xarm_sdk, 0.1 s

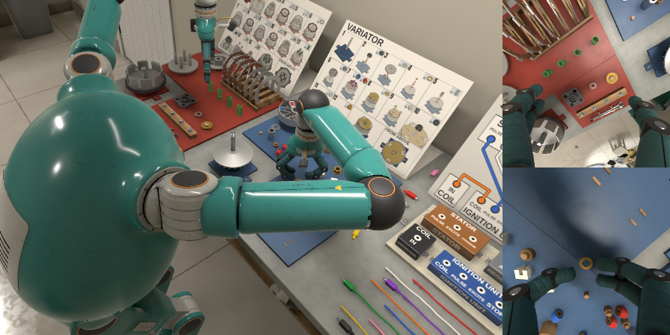R 446 -156 880, -1 0 -100, -73 69 1, 24, tips 0 -22 129, 12 20 130, -12 20 130. L 418 244 1030, -1 0 -100, -55 -83 0, 122, tips 0 70 146, 12 -69 147, -12 -69 147. Base. Camera -118 -645 1644, 44 55 -71, 80 -60 4
right.set_servo_cartesian([445.7, -155.8, 879.9, 179.7, -0.2, -133.3])
right.set_gripper_position(165)
right.move_thumb(0.0, -21.8, 129.4)
right.move_index(11.5, 19.8, 130.3)
right.move_middle(-11.5, 19.8, 130.3)
left.set_servo_cartesian([417.6, 244.0, 1030.3, 179.7, 0.3, -33.5])
left.set_gripper_position(821)
left.move_thumb(0.0, 70.1, 145.9)
left.move_index(11.5, -68.9, 146.8)
left.move_middle(-11.5, -68.6, 147.0)
base.move(0.0, 0.0, 0.0)

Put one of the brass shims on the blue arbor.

right.set_servo_cartesian([445.7, -155.8, 878.0, 179.7, -0.3, -133.3])
right.set_gripper_position(166)
right.move_thumb(0.0, -21.1, 128.6)
right.move_index(11.5, 20.8, 130.7)
right.move_middle(-11.5, 20.2, 129.9)
left.set_servo_cartesian([417.3, 243.7, 1030.4, 179.9, 0.3, -33.4])
left.set_gripper_position(823)
left.move_thumb(0.0, 70.1, 146.1)
left.move_index(11.5, -68.8, 146.8)
left.move_middle(-11.5, -68.5, 147.0)
base.move(-0.1, 0.1, 0.0)
